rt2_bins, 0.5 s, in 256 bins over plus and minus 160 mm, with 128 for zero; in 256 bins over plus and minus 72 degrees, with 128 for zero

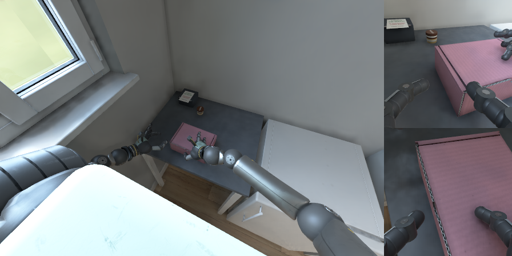R 479 219 79, 32 60 -73, 94 -26 20, 62, tips 0 -38 144, 23 96 135, 0 41 146, -23 96 135. L 455 384 107, 89 -37 -28, -38 -92 -1, 45, tips 0 32 145, 23 -100 131, 0 -31 147, -23 -101 131. Base. Head 26 52. Camera 121 36 783, 55 27 -79, 44 -90 0

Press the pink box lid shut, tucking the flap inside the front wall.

0 127 128 121 128 128 128 156 128 128 129 128 130 127 128 127 129 128 130 127 128 128 128 128 128 128 163 128 128 128 128 128 128 128 128 128 128 128 128 128 128 128 128 128
